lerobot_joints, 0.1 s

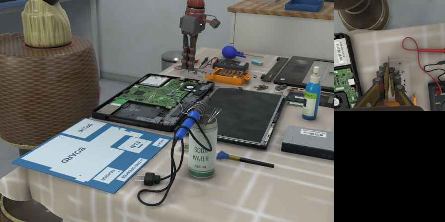R joints 4 21 23 104 4 37 -156, 529 -20 39, -8 5 -100, 51 86 0, 2. Torso joints 90. Base. Camera 417 -1443 457, 2 92 -39, 100 -2 1
{"j1.pos": 3.7, "j2.pos": 20.6, "j3.pos": 22.6, "j4.pos": 104.4, "j5.pos": 3.9, "j6.pos": 37.2, "j7.pos": -156.0, "grip.pos": 1, "t1.pos": 89.9, "forward.pos": 0.0, "left.pos": 0.0, "turn_left.pos": 0.0}

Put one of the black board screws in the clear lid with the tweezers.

{"j1.pos": 3.8, "j2.pos": 20.9, "j3.pos": 23.3, "j4.pos": 104.6, "j5.pos": 3.9, "j6.pos": 35.6, "j7.pos": -156.2, "grip.pos": 0, "t1.pos": 89.9, "forward.pos": 0.0, "left.pos": -0.1, "turn_left.pos": 0.0}
